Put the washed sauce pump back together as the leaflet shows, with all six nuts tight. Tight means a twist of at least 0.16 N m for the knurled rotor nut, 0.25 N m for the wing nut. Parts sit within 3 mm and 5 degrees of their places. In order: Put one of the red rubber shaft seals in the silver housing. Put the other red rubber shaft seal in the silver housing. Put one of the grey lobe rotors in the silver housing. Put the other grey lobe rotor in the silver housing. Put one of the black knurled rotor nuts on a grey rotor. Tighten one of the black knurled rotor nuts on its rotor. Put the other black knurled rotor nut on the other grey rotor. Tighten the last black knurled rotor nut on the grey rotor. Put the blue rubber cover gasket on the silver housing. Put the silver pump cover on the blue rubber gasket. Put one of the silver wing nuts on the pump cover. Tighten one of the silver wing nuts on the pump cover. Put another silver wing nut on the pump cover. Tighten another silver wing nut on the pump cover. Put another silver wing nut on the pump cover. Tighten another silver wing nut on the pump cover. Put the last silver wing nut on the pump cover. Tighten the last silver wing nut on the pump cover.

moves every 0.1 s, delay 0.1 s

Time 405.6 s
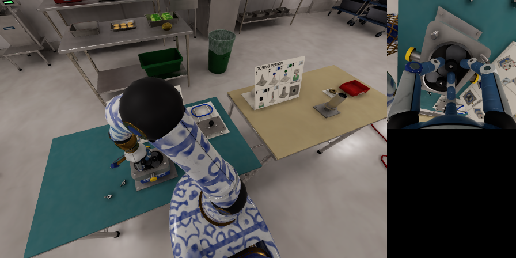C554 R437663321500600500454500589032t500477646i517520646m480511646e484540294 E480554

R500500497499446500500i505490500
R500500500500446500500i503496500
R500500501500446500500i501499500m499500500
R500500500500446499500e503500508
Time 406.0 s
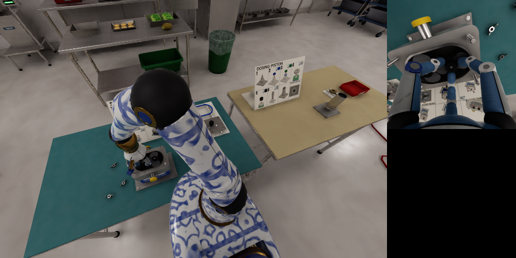C554 R437663320500600500403500525031t500476646i521511646m480512646e487540299 E480554

R501500500500447499500t500499500i500502500
R500500500500447500500
R500500500499446500500
R500500500500446500500m500501500
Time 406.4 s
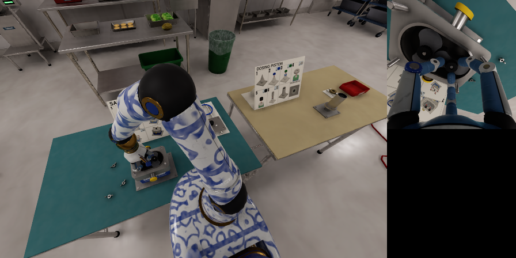C554 R437663320500600500416500446032t500476646i521512646m479511646e489540304 E480554

R500500500500446500500
R501500500500447500500
R500500500500447500500
R500500500500447499500
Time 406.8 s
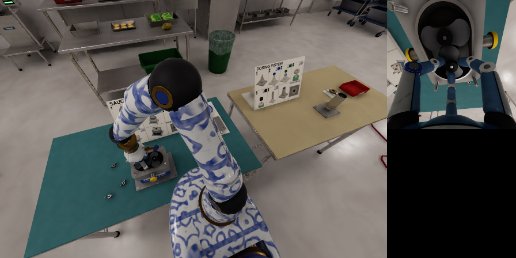C554 R437663320500600500484500401033t500476646i521512646m479512646e492542309 E480554

R500500500500446499500
R500500500500446500500
R501500500499446500500
R501500500499447500500
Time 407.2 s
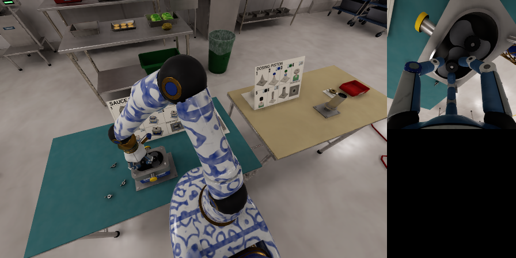C554 R437663320500600500563500422033t500476646i521512646m479512646e495544316 E480554

R500500500500451500500
R500500500500470500500
R500500500500490500500
R500500500
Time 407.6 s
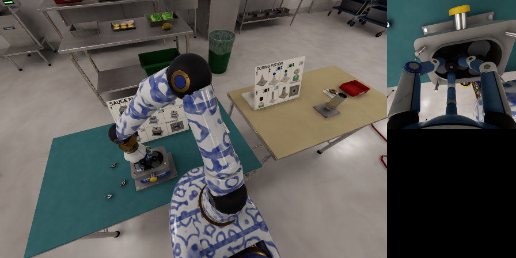C554 R437663320500600500595500469033t500476646i521512646m479512646e497546321 E480554

hold
Rt500502501i499499501m501499501
Rt500504501i497498501m503498501
Rt500504500i496497500m504498500
Rt500506500i495497500m505497500
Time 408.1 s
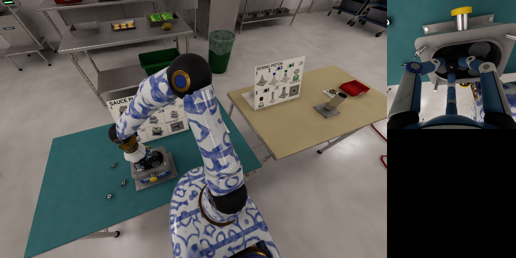C554 R437663320500600500595500469029t500478647i519512647m481511647e497546320 E480554

Rt500506500i495497500m505497500
Rt500503500i499500500m501500500
Rt500504497i493496496m507496496
Rt500509495i487492493m513492492
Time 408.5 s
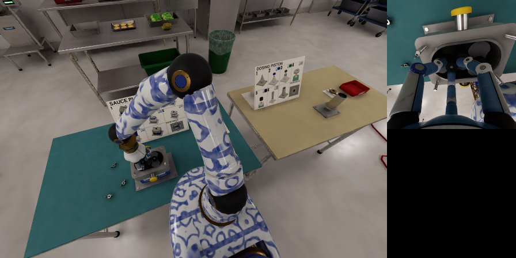C554 R437663320500600500595500469023t500481647i517510647m482510648e497546320 E480554

R500501500500504500500t500513493i483490490m518490490
R500500500500522500500i484491491m517491491
R500500500500542500500
R500500500500550500500m515489491
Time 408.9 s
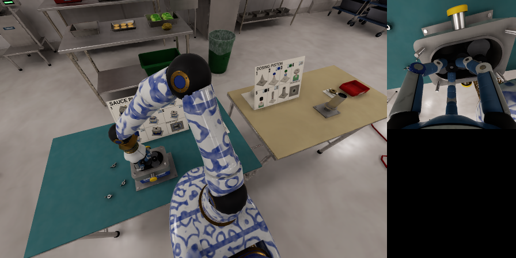C554 R437663320500600500585499448021t500482646i517508646m485512646e496545318 E480554

R500500500500552501500i482494491m513486491
R500500500501552500500t500508496i487498494m505486495
R500499500501552500500t500510496i486496494m506486495
R500499500500552500500t500512495i485495493m509486493
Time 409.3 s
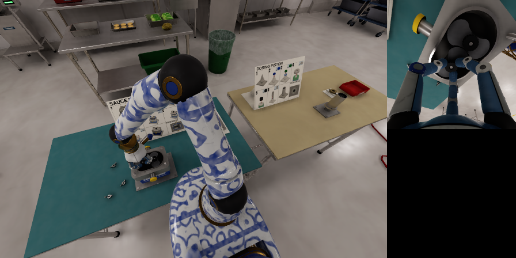C554 R437663320500600500522500402020t500481646i516509646m486511646e493542311 E480554

R500500501500552500500t500513494i484493492m511486492
R499500501500552500500m512486492
R499500501500552500500i486492492
R500500501500552500500
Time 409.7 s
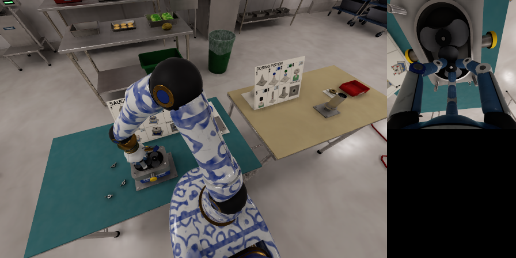C554 R437663320500600500445500417020t500481646i515509646m485510646e490541306 E480554

R500500501500551500500
R500500501500552500500
R500500501500552500500
R500500501500552500500m511485491
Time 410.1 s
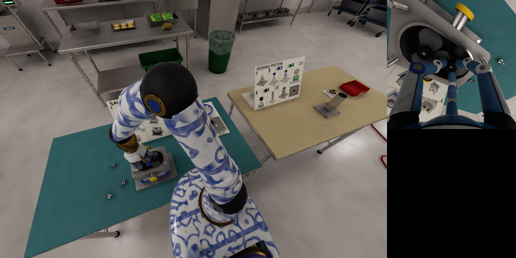C554 R437663320500600500402500482020t500481646i515509646m485510646e488540301 E480554

R501499501500552500500
R501499501500552500500
R501500500500552500500
R501499500500551500500m511484491
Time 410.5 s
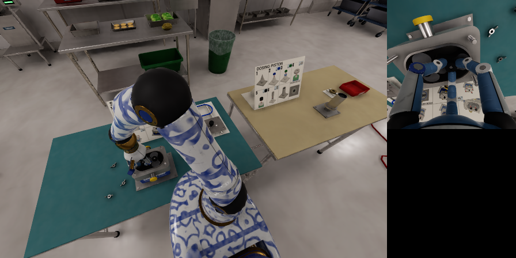C554 R437663320500600500419500558020t500481646i515509646m485510646e485540296 E480554

R501499500500551500500
R502499500501552500500
R502499499501552500500
R501499499500552500500
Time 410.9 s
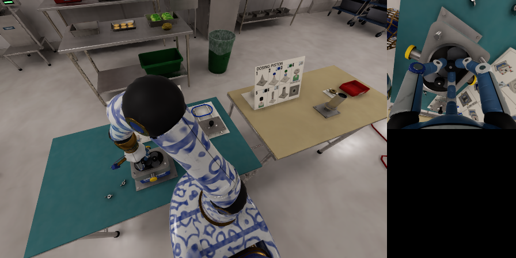C554 R437663321500600500485500599020t500481646i515509646m484509646e483540291 E480554

R501499499500552500500e493502486
R500499499500552500500m510485492
R497499500501552501500t500515493i483490491m507492495
R494499503501553501500t500514494i480487490m511501496
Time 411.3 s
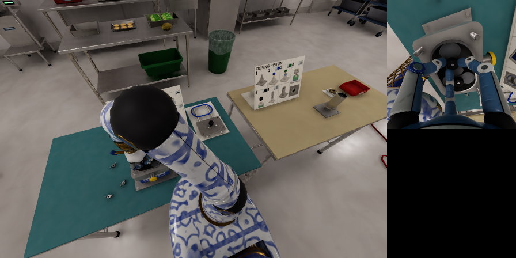C554 R438663320501600499560500580020t500481647i521513647m491497641e480541286 E480554

R492499506502554501500m507504499
R491500510502554502500
R496501507500551501500
R499502505501532500500m509498496
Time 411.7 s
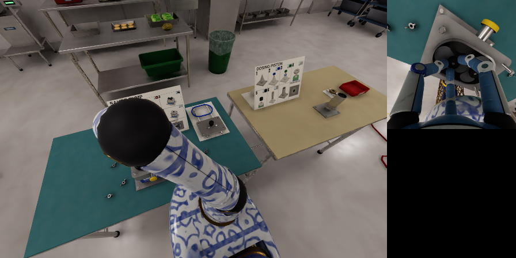C554 R437662319500600499599500514018t500484646i522509648m490504642e478542281 E480554

R500504505501511500500t500507496i481493491m507497496
Rt500501500i487496494m506499498
R501505502t500501500i487496494m507498498
Rt500502500i486495494m509497497
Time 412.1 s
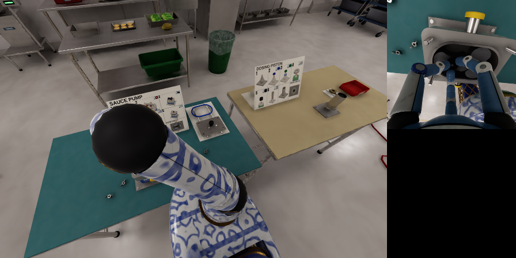C554 R436662320499600500600501495015t500488643i518507647m487506644e478542280 E480554

Rt500504499i485494493m511496496
R501505502500502499500t500505498i483494492m512495495
R501505502500511499500t500506497i482493491m513495494
R501505502500520499500t500507497m514494494
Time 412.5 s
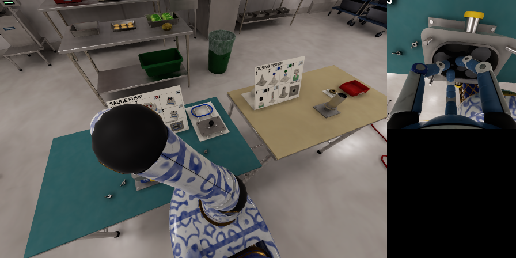C554 R436662320499600499599501487014t500488644i518506646m487506644e477542279 E480554

R501505501501515499500i481493491m514493493
R501506501i483495492m513493493
Ri482495491m514492492
Rt500508496i481495490
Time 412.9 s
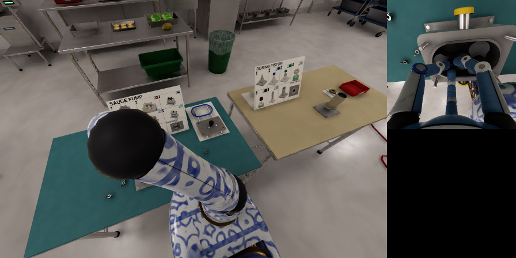C554 R436661320500600500596500474012t500488644i516504645m488507644e477542278 E480554

Ri481493490m515491492
R501503501500497500500t500503498i487496494m509494495
R501500501500494500500t500494501i498502499m499501500
R500499501t500488503i505507501m491505502
R500498500500498499500t500487503i507508501m491507502
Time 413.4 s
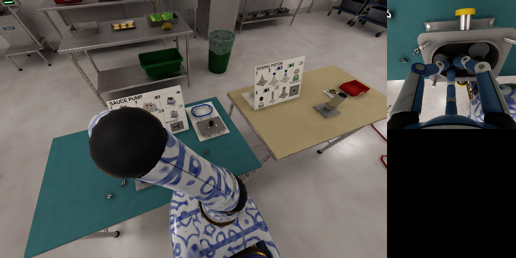C554 R437661320499600500598501478018t500483645i516506645m486508645e478542278 E480554

R501496499t500492502i507507502m492505502
R501493500i503504501
R500491500m499501500
R500491500
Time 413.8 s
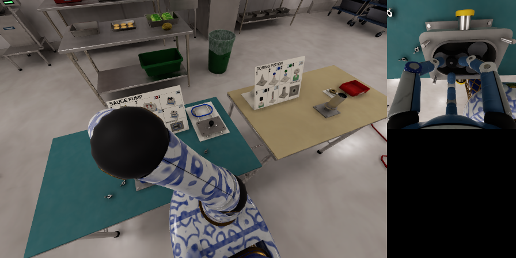C554 R437658320500600500598500479034t500475647i522513647m478513646e479541277 E480554

hold
hold
R500500500
hold
R500501500t500501500
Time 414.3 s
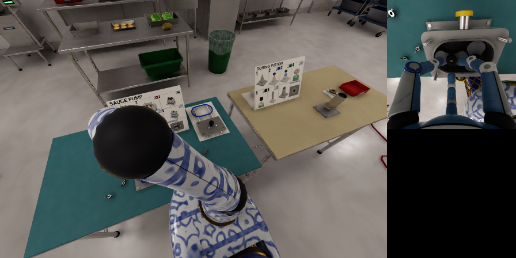C554 R437657320500600500598500479034t500475647i522513647m479513646e480540277 E480554

R500506500m500499500
R500510500
R500510500
R500508500499500501500
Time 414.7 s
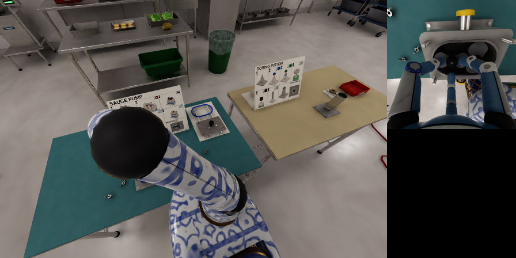C554 R437661320500600500598500479033t500476647i522513647m478512646e478542278 E480554

R500505499
R501501500500500500500
hold
R500500500
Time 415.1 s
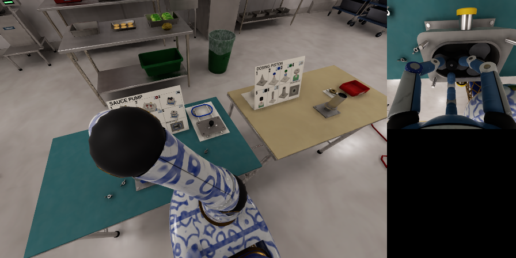C554 R437662320500600499598500479033t500476647i522513647m478512646e477542278 E480554

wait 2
R500501500
R500503500500496500500
R500503500500477500500
R500501500500457500500
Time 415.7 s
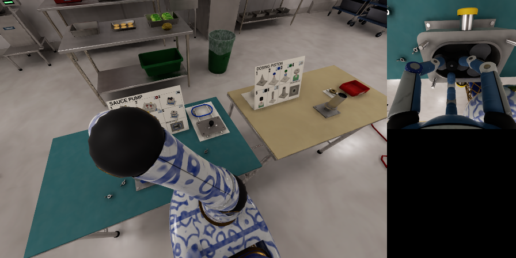C554 R437663320500600500599500487033t500476647i522513647m478512646e477542280 E480554

R500500501500448500500i500499500
R500500500500446500500
R500500500500447500500
R500500500499447500500
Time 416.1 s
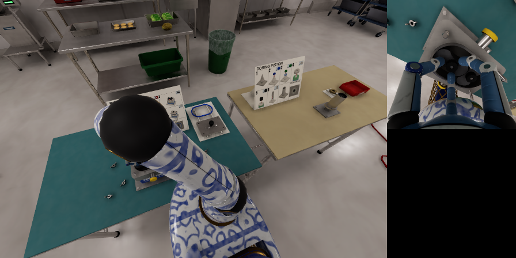C554 R437663320500600500579500561033t500476647i522512647m478512646e480541285 E480554

R500500500499447500500
R500500500500450501500
R501499500500469501500
R501499500500490500500
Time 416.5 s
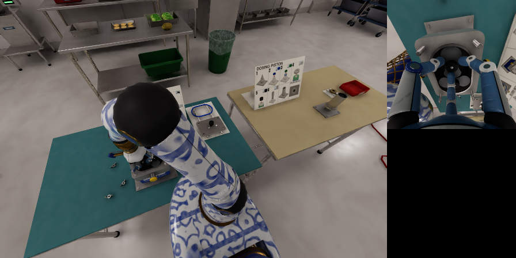C554 R437663320499600500515500599033t500476647i522512647m478512646e483540290 E480554

R500500500
hold
Rt500503500i497499500m502500500
Rt500505500i495498500m504498500
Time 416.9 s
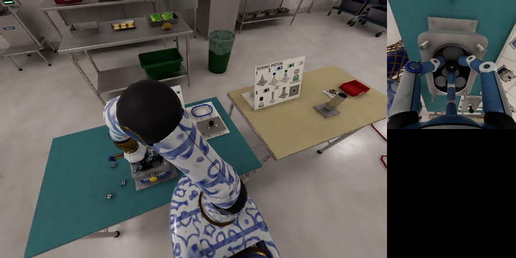C554 R437663320500600500512500599032t500476647i521512647m479512646e483540290 E480554

Rt500506500
Rt500505500i496498500m504498500
Rt500505500i496497500m504498500
Rt500502499i499499499m501500500
Rt500506497i492496496m507496497
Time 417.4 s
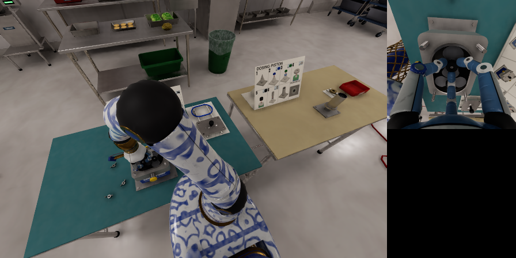C554 R437663320500600500512500599023t500482647i517510647m482510647e483540290 E480554

Rt500512494i486492492m513492493
R500500500500503500500t500515493i482490490m517490490
R500499500500518500500
R500499500500535500500
R500499500500542500500e493502488
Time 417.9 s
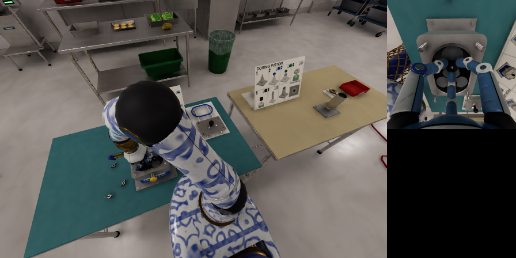C554 R437663320500600500531500595020t500484646i517508646m485511646e482540288 E480554

R500499501500540500500i481494490m513487491
R500499501500524500500i479497490m510484492
R500499500500508500500i479500491m509481492
R501499500i480502492m508480492
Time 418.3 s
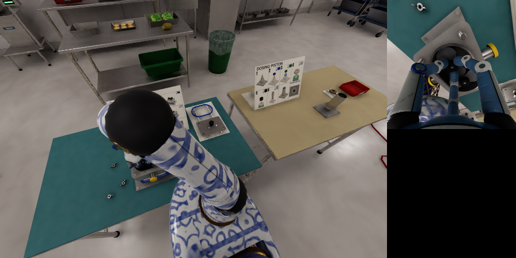C554 R437663320500600499570501571019t500484646i517503645m488515645e480541285 E480554

Ri479503492m508479491
Rt500516492i476502490m511476489
Rt500519489i472500486m514474485
R501499500500503500500m514473485
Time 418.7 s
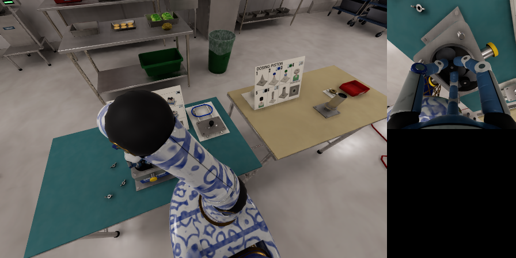C554 R437663320500600499570501571019t500484646i517503645m487514645e480541285 E480554

R501499500500512500500t501519489i472501486m515472484
R501499499500521500500t501519489m514472484
R501499499500516500500t501519489i472502486m514471484
Rt501519489i471503486m513470484
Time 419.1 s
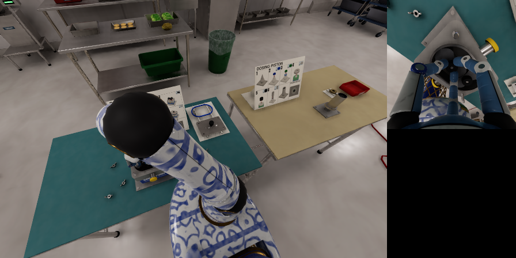C554 R436663320499600499582501557019t500484646i516503645m487514645e479541284 E480554

hold
Rt501519489i471504486
Rt501522487i468503483m518467478
Rt501524485i466501480m520465475
R501499499500503500500t501525485i465501480m519465476
R501499499500513500500t501525485i465502480m519464476
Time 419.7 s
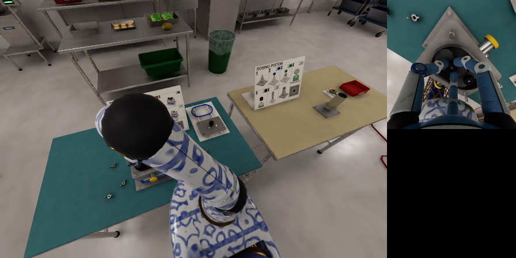C554 R436663320499600499583501555018t500484646i516504645m487514645e479541284 E480554

R501499499500521500500t501525485
R501499499500516500500t502525485i465504481
R503499500500507499500t502521487i463503479m527476476
Ri474485479m522506491
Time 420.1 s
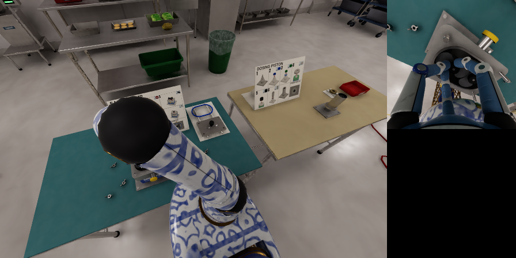C554 R435663321499600500593501537009t500492642i511507644m489487636e479542283 E480554

Ri476485480m521507492
Rt500512493i481489486m516501493
R504500498499498499500t500504498i494500498m506499497
R499502500499495499500t500498501i502505502m500497498
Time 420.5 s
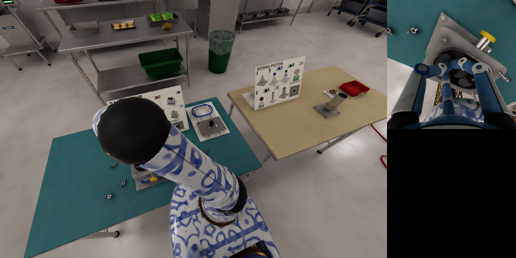C554 R435662321499600500593501536004t500493642i510499642m490491638e478542283 E480554

R498502500500496499500t500497501i503506502m498499499
R499500500t500488503i509509503m493510504
R500497500t500486504i511511503m490513506
R500493500t500488503m492516507
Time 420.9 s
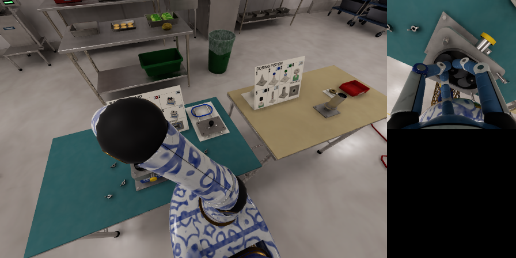C554 R434662321500600500592500540016t500485644i515507645m484493640e478542283 E480554

R501491500t500493502i504504501m494516506
R501491500m496516505
R500494500m500508501
Rt500499500m501503500
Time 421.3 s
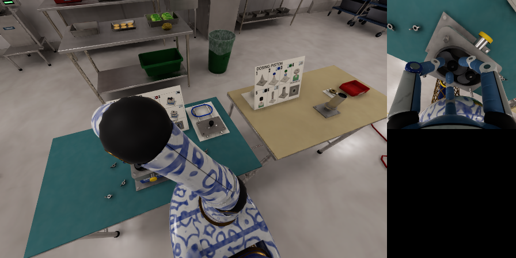C554 R434659321500600500592500540034t500476646i521513646m477512647e480541282 E480554

hold
Rm501499500
R501499501t500497500i503501500m498501500
R505492507t500491500i508504500m493504500
R511485516t500486500i512507500m488507500
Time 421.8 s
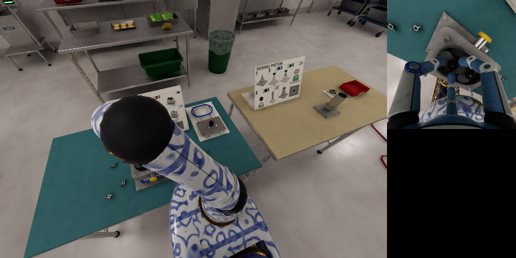C554 R435658322500600500591500540037t500474646i523513646m477513647e481540283 E480554

R521486532t500483500i515508500m485508500
R530490546t500483500i516509500m484509500
R534492552500501500500t500483500i516509500m484509500
R535493552t500483500i516509500m484509500
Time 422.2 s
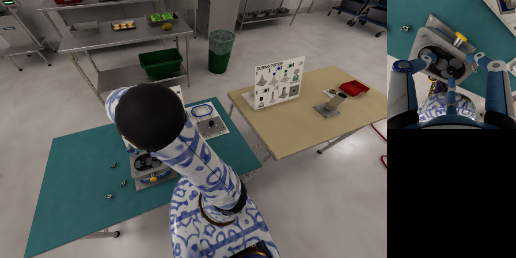C554 R445653338500600500592501540077t500453647i540523647m460523647e485538290 E480554

R535494552t500483500i516509500m484509500
R535495552t500483500i516509500m484509500
R535495553501501499500t500484500i516509500m485509499
R535495552t500489500
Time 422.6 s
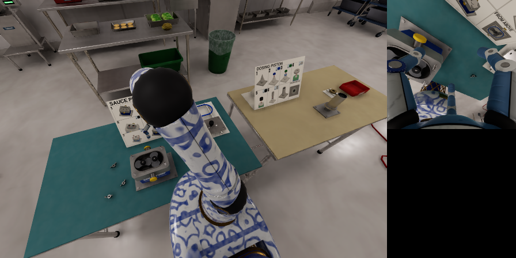C554 R460650361499600499592501539122t500431647i560534647m440534647e487541302 E480554

R535495552501501500500t500493499
R535495552t500497500
R535495552500501500500t500499500
R535496553
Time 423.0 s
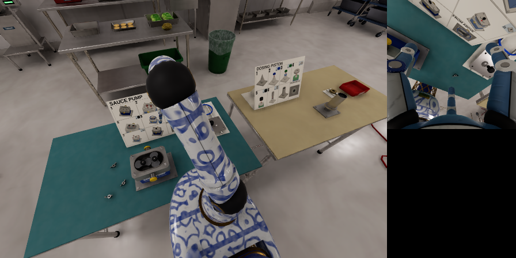C554 R476648385500600499592501538140t500421646i568539647m433539646e489547317 E480554

R534496553501501500500t500501500
R534495552
R535495551
R534498551501501500500
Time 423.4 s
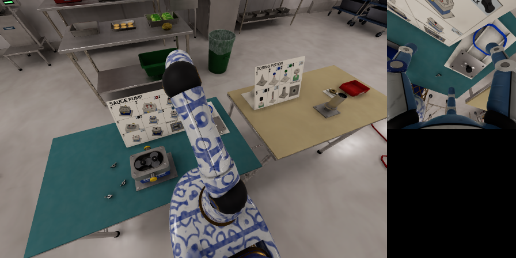C554 R491645409500600499593501537140t500422647i568539647m433539646e495559334 E480554

R530512546
R524529538
R516546527
R510557517502501500500
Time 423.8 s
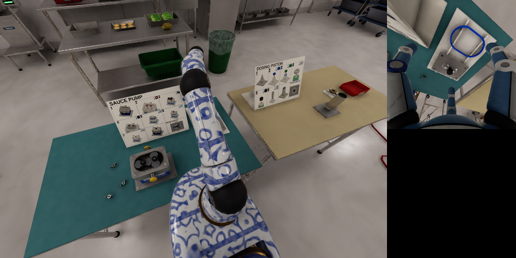C554 R504654427500600499593501537140t500422647i568539647m433539646e503577350 E480554

R507561512
R506559511
R504548510
R503534507
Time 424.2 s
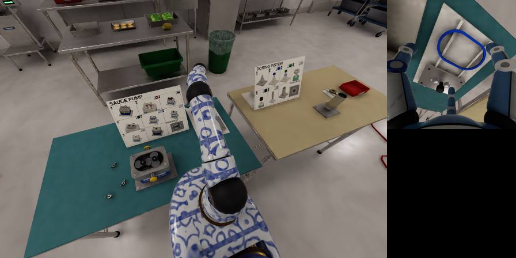C554 R508680433500600499593500536140t500422647i568539647m433539646e506594356 E480554

R501518503
hold
hold
R499500500
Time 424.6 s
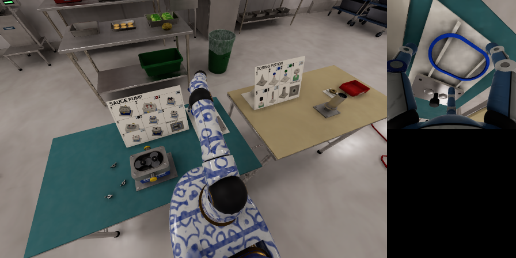C554 R508686434500600500593500536140t500422647i568539647m433539646e506597357 E480554

R499500500
hold
hold
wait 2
R501504501500501500500
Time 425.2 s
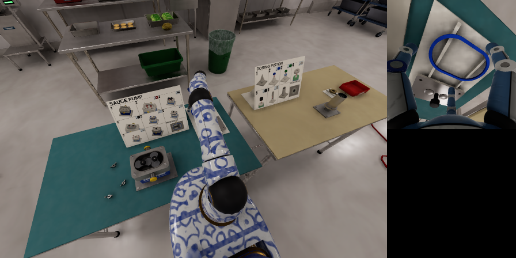C554 R508686434500600500593500536140t500422647i568539647m433539646e506597357 E480554

R503509502
R504515502500501500500
R504518501
R502516501
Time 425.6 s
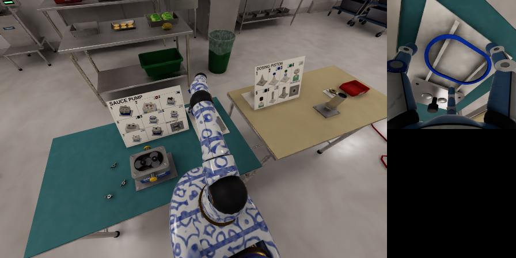C554 R510692435500600500594500534140t500422647i568539647m433539646e508602358 E480554

R501511500500500500500
R500506500
hold
hold
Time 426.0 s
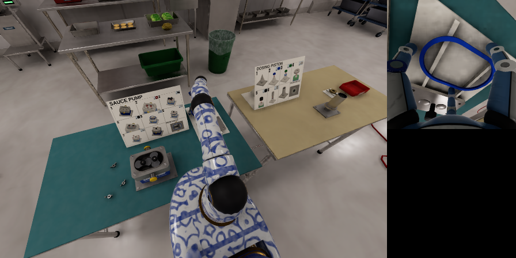C554 R510696435500600500594500534140t500422647i568539647m433539646e508605359 E480554

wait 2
Rt500503500i498499500m503498500
Rt500508500i493496500m508496500
Rt500511500i490495500m505497500
Rt500504500i496498500m504497500
Rt500496500i501501500m502499500
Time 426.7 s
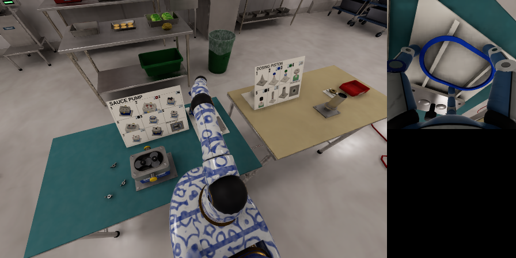C554 R510695435500600500594500534124t500431647i561535647m439536646e508605359 E480554

Rt500496500i500499500m505497501
Ri498499501m503498501
Rt500502501i496498501m504498501
Rt500503500i496498500
Rt500503500
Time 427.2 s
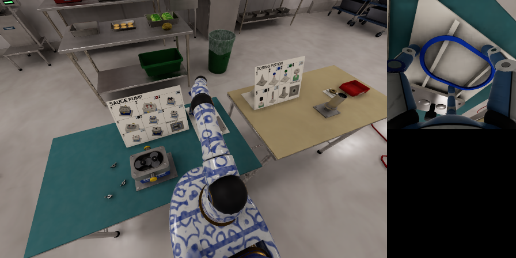C554 R510695435500600500594500534122t500429647i560534647m442533647e508605359 E480554

Rm503499500
Rt500502500i497499500m503498500
Rt500503500
Ri497498500m502498500
Rt500503500m503498500
Ri497497500
hold
R501499500i499499500m501499500
